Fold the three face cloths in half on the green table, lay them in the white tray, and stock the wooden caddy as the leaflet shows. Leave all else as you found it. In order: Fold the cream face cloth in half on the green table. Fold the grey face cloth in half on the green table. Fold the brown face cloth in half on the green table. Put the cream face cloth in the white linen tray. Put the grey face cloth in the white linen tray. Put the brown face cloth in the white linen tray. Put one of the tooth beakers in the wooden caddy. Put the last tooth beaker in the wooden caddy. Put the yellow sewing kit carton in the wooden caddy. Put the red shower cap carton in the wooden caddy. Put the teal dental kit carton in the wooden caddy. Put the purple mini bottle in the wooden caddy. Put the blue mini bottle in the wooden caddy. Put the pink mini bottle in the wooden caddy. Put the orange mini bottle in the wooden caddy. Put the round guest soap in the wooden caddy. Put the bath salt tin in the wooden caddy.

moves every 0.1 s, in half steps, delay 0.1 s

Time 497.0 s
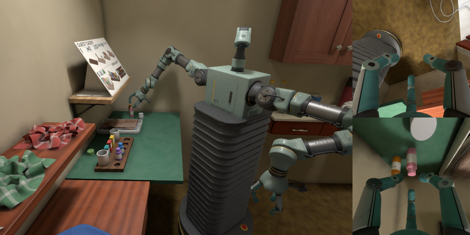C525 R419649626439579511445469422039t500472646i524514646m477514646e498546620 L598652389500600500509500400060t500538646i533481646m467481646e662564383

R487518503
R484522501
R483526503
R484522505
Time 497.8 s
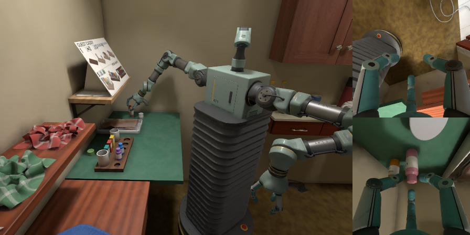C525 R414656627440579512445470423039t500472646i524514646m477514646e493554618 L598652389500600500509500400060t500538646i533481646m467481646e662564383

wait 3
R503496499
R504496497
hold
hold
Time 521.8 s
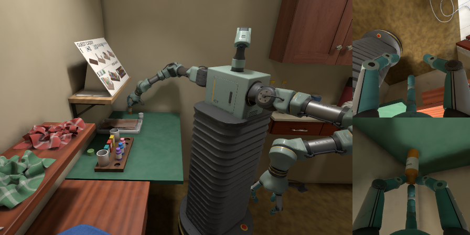C525 R408656642445578530424468443016t500480646i514510646m491505644e502575626 L598652389500600500509500400060t500538646i533481646m467481646e662563383

hold
R509480496i495493497m501499499
R517462488
R530440468500496500500
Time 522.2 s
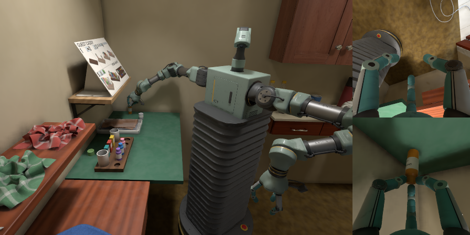C525 R409654641445578530424468443015t500481646i514510646m491505643e504575627 L598652389500600500509500400060t500538646i533481646m467481646e662563383

R540428451500490500500
R547424434500486500500
R548428426499484502500
R546444413499484502500i496492497
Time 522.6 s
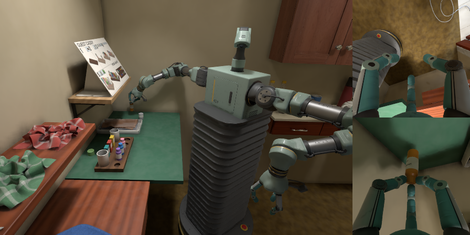C525 R415642631443578527428468438015t500481646i514510646m492505643e514575632 L598652389500600500509500400060t500538646i533481646m467481646e662563383

R541462404500484500500
R536478397500484500500e510502503
R535488395500484500500
R534492392500486500500
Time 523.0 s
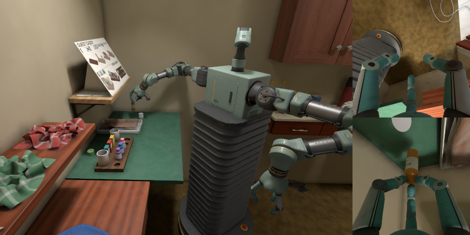C525 R422637614440577521434468432015t500481646i515509646m492505643e517575634 L598651389500600500509500400060t500538646i533481646m467481646e662563383

R535496390500486500500
R535494390500486500500e475496492
R534494392500486500500e467502486
R532494391500486500500
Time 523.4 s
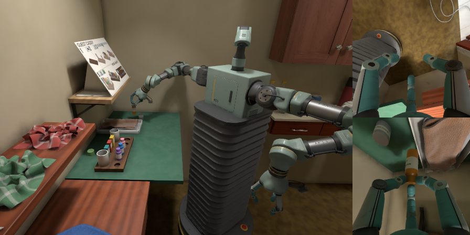C525 R426636598439577517439468427015t500481646i515509646m492505643e515574633 L598652389500600500509500400060t500538646i533481646m467481646e662563383

R530496392500488500500
R529500389500490500500
R526504390500490500500
R527504388498490499500
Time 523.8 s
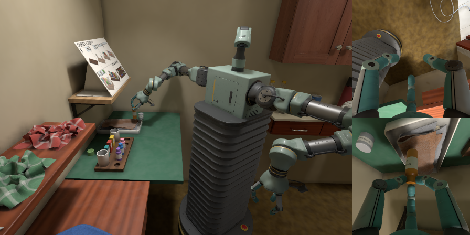C525 R431636579438577513444468423015t500481646i515509646m492505643e507573629 L598652389500600500509500400060t500538646i533481646m467481646e662563383

R524504389498490499500
R526502390498492499500
R524502389500492500500
R524504389500494500500
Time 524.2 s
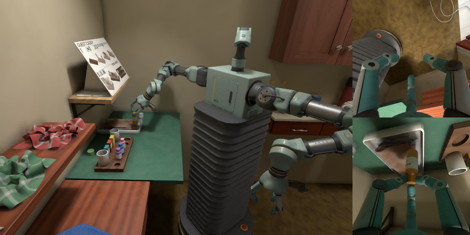C525 R436638558437577509449468420015t500481646i515509646m492505643e489572617 L598652389500600500509500400060t500538646i533481646m467481646e662563383

R523506388
R521506387e405494390
R519506386e410490376
R516506387
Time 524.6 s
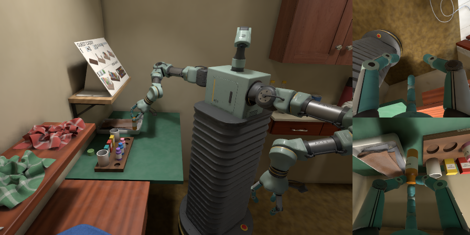C525 R439639541437577508450468419015t500481646i515509646m492505643e478572605 L598652389500600500509500400060t500538646i533481646m467481646e662563383

R515508389503502499500
R515508389
R516508387
R516508387500502500500i496492497
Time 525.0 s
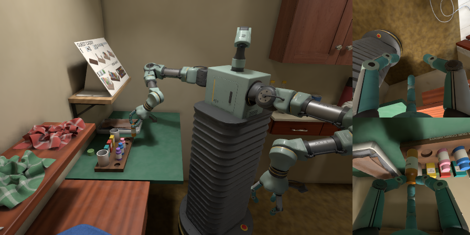C525 R441641519438577510450470419015t500481646i515509646m492505643e462570577 L598652389500600500509500400060t500538646i533481646m467481646e662563383

R516508387
R514508388500504500500
R512506387500506500500
R507504387500510500500
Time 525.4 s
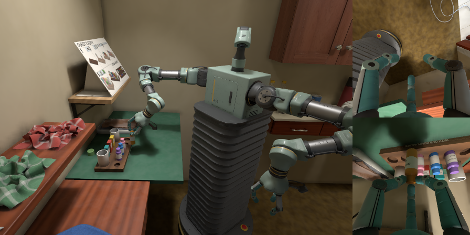C525 R443643499438577512448470420015t500480647i516509646m492505643e458570554 L598652389500600500509500400060t500538646i533481646m467481646e662563383

R503502387500512500500
R501502386498514499500
R500502388498512499500
R498504389498512499500
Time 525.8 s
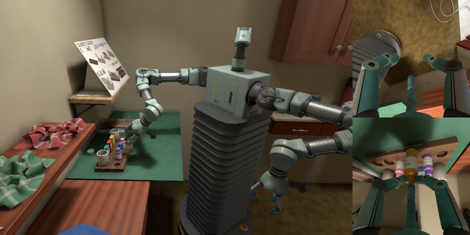C525 R443643482439577516442470424015t500480647i516509646m492505643e458570537 L598652389500600500509500400060t500538646i533481646m467481646e662563383

R489506396499510502500
R464510412499508502500
R441514435
R430514465
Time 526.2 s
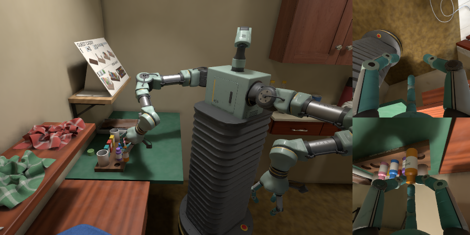C525 R440645465440577520438470428015t500480647i516509646m492505643e462572519 L599652389500600500509500400060t500538646i533481646m467481646e662563383

R437510488
R458506503
hold
hold
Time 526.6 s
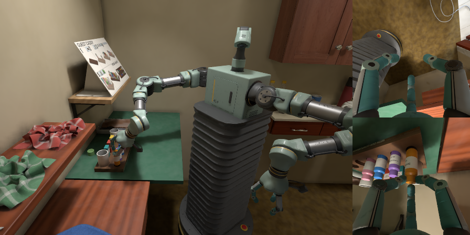C525 R430648462440577520438470428015t500480647i516509646m492505643e464577516 L598652389500600500509500400060t500538646i533481646m467481646e662563383

hold
hold
hold
hold
R500498504
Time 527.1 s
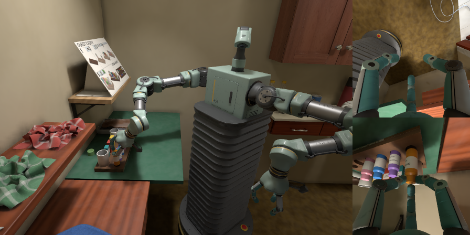C525 R430647461439577519438469428015t500480647i516509646m492505643e464577517 L598652389500600500509500400060t500538646i533481646m467481646e662563383

hold
R500496504
hold
hold
hold
R501498503
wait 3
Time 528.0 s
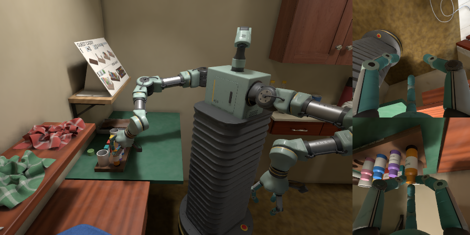C525 R430648462439577519438469428015t500480647i516509646m492505643e463577517 L598652389500600500509500400060t500538646i533481646m467481646e662563383

hold
R501498503
R501500503
R501502503501502498500
R501502503
R501502503
R501502503
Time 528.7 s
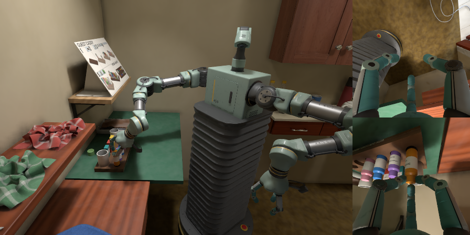C525 R430648462440578520437470428015t500480647i516509646m492505643e464578516 L598652389500600500509500400060t500538646i533481646m467481646e662563383

hold
hold
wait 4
Rt500507497i496494497
hold
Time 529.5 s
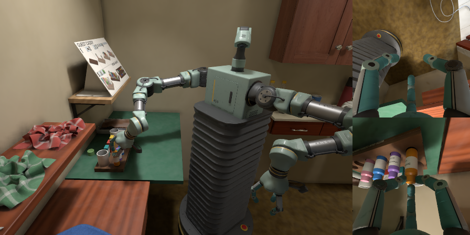C525 R430649462440578520437470428015t500480647i516509646m492505643e464578516 L598652389500600500509500400060t500538646i533481646m467481646e662563383

hold
hold
hold
hold
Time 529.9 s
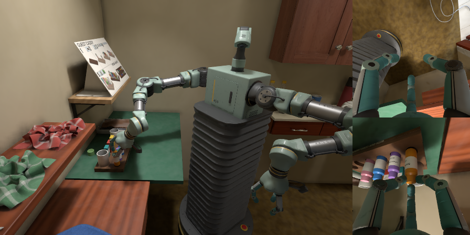C525 R430649462440578520437470428015t500481646i516509646m492505643e464578516 L598652389500600500509500400060t500538646i533481646m467481646e662563383

hold
hold
R500498504
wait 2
R501500503
hold
R501502503
hold
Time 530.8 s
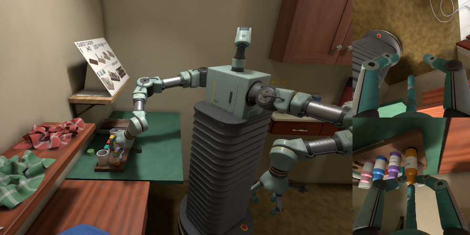C525 R430649462440578520437470428015t500481646i516509646m492505643e464579516 L598652389500600500509500400060t500538646i533481646m467481646e662563383

R501502503i494493497
R501502503
R501504503
R501504503
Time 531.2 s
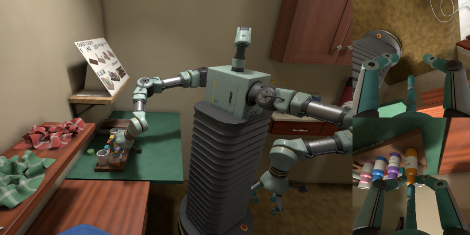C525 R430650462440578520437470428015t500481646i516509647m492505643e464579516 L598652389500600500509500400060t500538646i533481646m467481646e662563383

R501506503
R503506504
R503506504
R501506503
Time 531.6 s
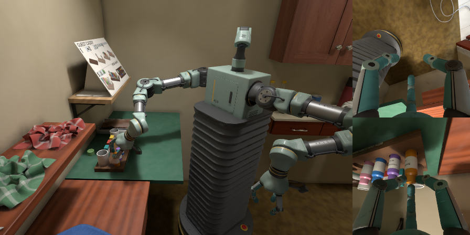C525 R430651462440578520437470428015t500481646i516509647m492505643e464580516 L598652389500600500509500400060t500538646i533481646m467481646e662563383

R501506503
R501506503
R501504503
R501506503
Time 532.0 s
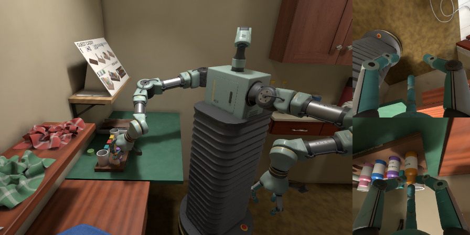C525 R430653462440578520437470428015t500481646i516510647m492505643e464581516 L598652389500600500509500400060t500538646i533481646m467481646e662563383

R501498503
hold
R500496504
hold
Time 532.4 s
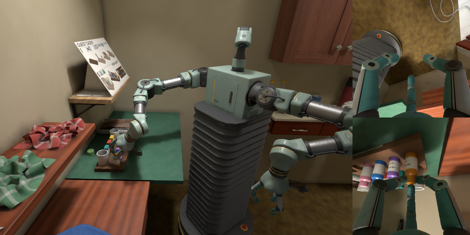C525 R430653462440578520437470428015t500482646i515510647m492505643e464581516 L599652389500600500509500400060t500538646i533481646m467481646e662563383

hold
hold
Rt500504498i496494497
Rt500502499i498497499
Rt500499500i501500500
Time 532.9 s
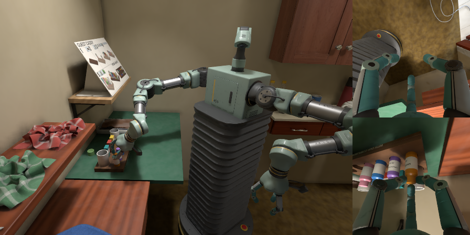C525 R430653462440578520437470428015t500481646i515510646m492505643e464581516 L598652389500600500509500400060t500538646i533481646m467481646e662563383

Rt500498500i502501500m498501500
Rt500497500i503501500m497502500
Rt500496500i504502500m495503501
Rt500493500i506503500m490506502
Rt500495500m489506503
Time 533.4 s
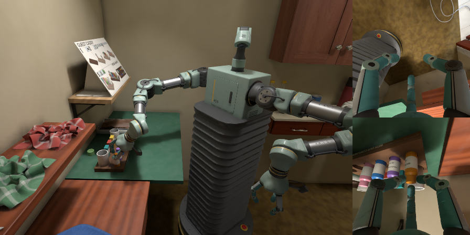C525 R430653462440578520437470428021t500478646i518511647m489506643e464581516 L598652389500600500509500400060t500538646i533481646m467481646e662563383

Rm491505502
Ri502500500m494503502
Rm497502501
hold
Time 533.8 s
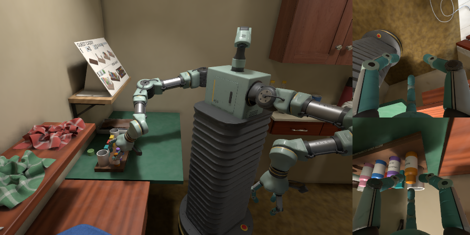C525 R430653462440578520437470428037t500473646i523514647m478512646e464581516 L598652389500600500509500400060t500538646i533481646m467481646e662563383

Rm499501500
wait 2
R512484499
R524468496
R533450501494502499500
R535442511485506499500
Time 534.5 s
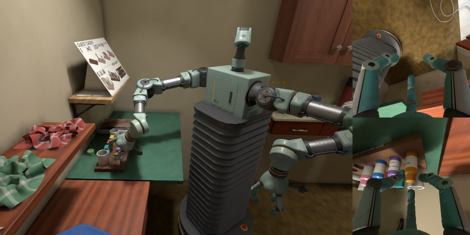C525 R432650461440578520437470428038t500473646i523513647m477513646e464578516 L598652389500600500509500400060t500538646i533481646m467481646e662563383

R527444527472510497500
R519450539466514496500t500495500i504503500m495503500
R511456546460516495500t500492500i507504500m493504500
R504462545460516495500
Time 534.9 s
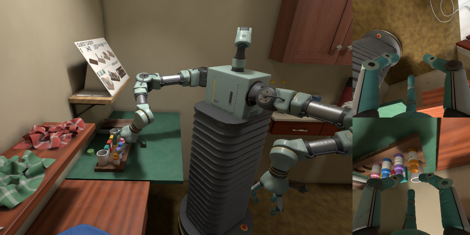C525 R436641465442581511433461437042t500470646i525515647m475514646e460572527 L599652389500600500509500400060t500538646i533481646m467481646e662563383

R494474539460516495500
R484486537460516495500
R477494533460516495500
R472496533457516496500
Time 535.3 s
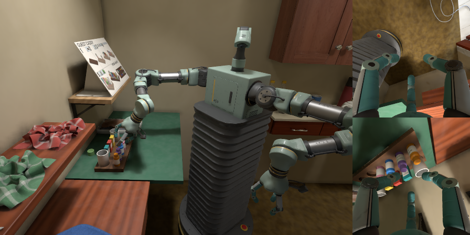C525 R436637470444583499427451452053t500465646i530517647m470517646e458571539 L598652389500600500509500400060t500538646i533481646m467481646e662563383

R471498530459514497500
R470498532459514497500
R473496531459514497500
R473496531457516496500
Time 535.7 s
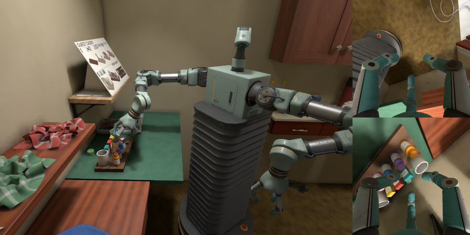C525 R430637475445582482422442475054t500465646i530517647m470517646e458577557 L598652389500600500509500400060t500538646i533481646m467481646e662563383

R473498531458516495500
R473498531459516497500
R472498533459514497500
R473498531459514497500
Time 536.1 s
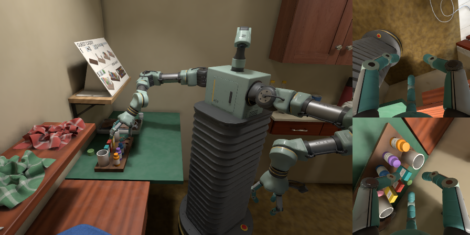C525 R426637479445578469420441494054t500465646i530517647m470517646e460580567 L598652389500600500509500400060t500538646i533481646m467481646e662563383

R471496530459514497500
R474498529459514497500
R473498531459516497500
R473498531457516496500
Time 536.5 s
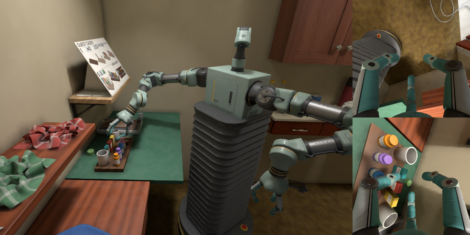C525 R421637484443570456419443515054t500465646i530517647m470517646e464584578 L598652389500600500509500400060t500538646i533481646m467481646e662563383

R474498529458516495500
R474500529460514495500
R478500525466512496500
R483498521473510500500
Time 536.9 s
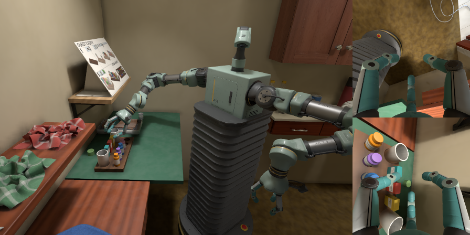C525 R416637489440558445420453538054t500465646i530517647m470517646e469588589 L598652389500600500509500400060t500538646i533481646m467481646e662563383

R490498511484506501500
hold
hold
hold
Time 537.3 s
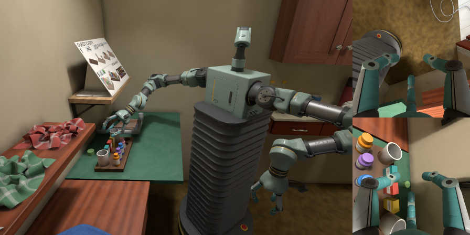C525 R414637490438553442422457545054t500465646i530517647m470517646e471590590 L598652389500600500509500400060t500538646i533481646m467481646e662563383

hold
hold
R489500504497500501500
R473504504
R452508507494500504500e495502488
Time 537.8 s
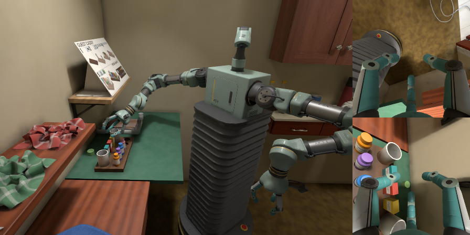C525 R412637491438552441422457545054t500465646i530517647m470517646e471590590 L598652389500600500509500400060t500538646i533481646m467481646e662563383

R436512508493500505500
R426514510492500507500
R422516508494502508500
R421516505495502506500
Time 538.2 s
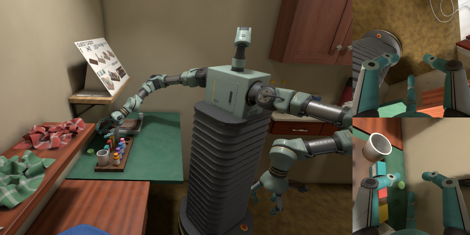C525 R400640492436547439423456547054t500465646i530517647m470517646e470591587 L598652389500600500509500400060t500538646i533481646m467481646e662563383

R425518503
R435514501
R451510500
R471506499
